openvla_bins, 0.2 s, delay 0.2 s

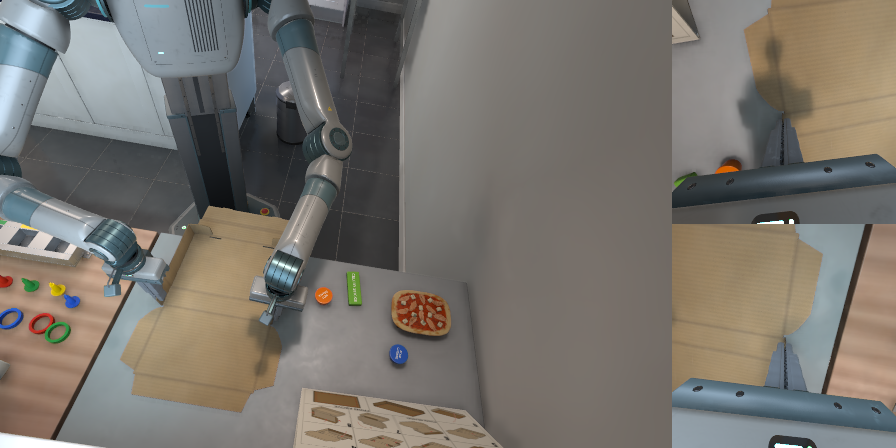R -472 189 935, -2 60 80, -99 -11 6, 2. L -167 244 943, -22 56 80, -97 -24 -10, 2. Base. Camera 1757, 12 -59 -80

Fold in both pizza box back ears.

135 126 127 128 105 95 0 122 124 127 119 150 161 0 128 128 128
